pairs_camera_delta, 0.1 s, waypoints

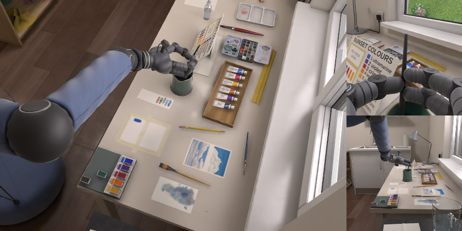R 70 -211 1214, 86 -10 50, 36 81 -46, 0, tips 0 -12 158, 15 8 161, -15 9 161. Base. Camera 1823, 4 -52 -85

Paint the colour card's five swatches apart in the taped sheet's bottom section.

position x=+7 y=-6 z=-36 rotation rx=-0.1 ry=-0.7 rz=+0.1 thumb thumb_x=+0 thumb_y=+19 thumb_z=-18 index index_x=+0 index_y=-12 index_z=-7 middle middle_x=+0 middle_y=-10 middle_z=-4
